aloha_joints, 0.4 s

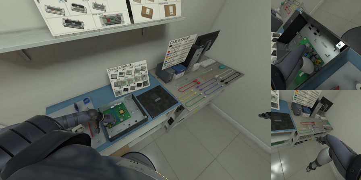R joints 82 102 -73 129 -101 64 -149, 410 -410 434, 0 0 -100, 100 0 0, 96, tips 15 -12 123, 21 106 124, 4 106 125, -13 107 122, -28 104 102. L joints -22 59 -22 109 53 -39 -22, 286 318 42, -15 14 -98, -67 71 20, 22, tips 16 -28 124, 24 -65 125, 6 -65 124, -10 -41 59, -22 -40 54. Torso joints 880. Base. Camera 122 29 788, 60 24 -76, 37 -93 0
[-0.392, 1.027, -0.387, 1.904, 0.917, -0.677, -0.388, 0.23, 0.016, -0.028, 0.124, 0.024, -0.065, 0.125, 0.006, -0.065, 0.124, -0.010, -0.041, 0.059, -0.022, -0.040, 0.054, 1.430, 1.773, -1.271, 2.251, -1.767, 1.113, -2.593, 1.00, 0.015, -0.012, 0.123, 0.021, 0.106, 0.124, 0.004, 0.106, 0.125, -0.013, 0.107, 0.122, -0.028, 0.104, 0.102, 0.880, 0.000, 0.000, 0.000]

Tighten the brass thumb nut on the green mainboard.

[-0.583, 0.533, -0.024, 2.020, 0.254, -0.970, 0.417, 0.24, 0.015, -0.028, 0.124, 0.024, -0.066, 0.125, 0.006, -0.066, 0.125, -0.010, -0.040, 0.065, -0.022, -0.039, 0.058, 1.429, 1.771, -1.271, 2.249, -1.768, 1.113, -2.594, 1.00, 0.015, -0.012, 0.123, 0.021, 0.106, 0.124, 0.004, 0.106, 0.125, -0.013, 0.107, 0.122, -0.028, 0.104, 0.102, 0.880, 0.000, 0.000, 0.000]
